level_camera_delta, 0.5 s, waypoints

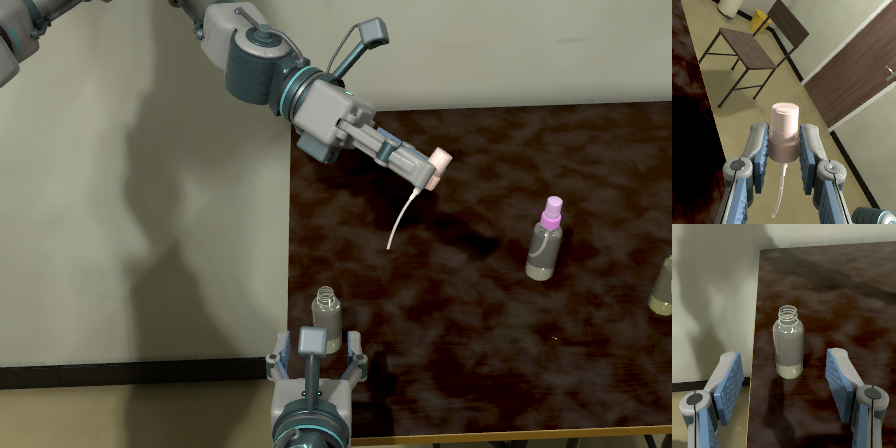R -31 624 500, 3 26 96, 100 0 -3, 62. L 75 452 579, 77 20 -61, -39 -60 -70, 22. Camera 717, -1 67 74, 100 2 0

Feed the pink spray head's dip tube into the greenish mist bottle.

R500500500 L487491482503523475494
